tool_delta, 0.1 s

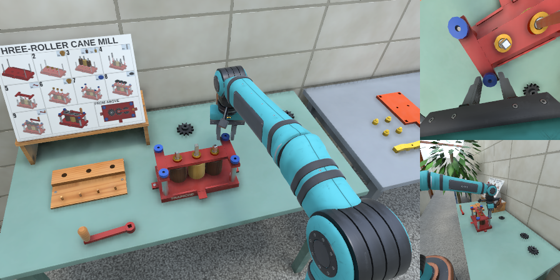R 79 734 731, 0 100 0, -100 0 -1, 36. Camera 869, 3 72 69, 100 -4 0

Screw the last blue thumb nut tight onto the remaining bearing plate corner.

R500500500500500439500
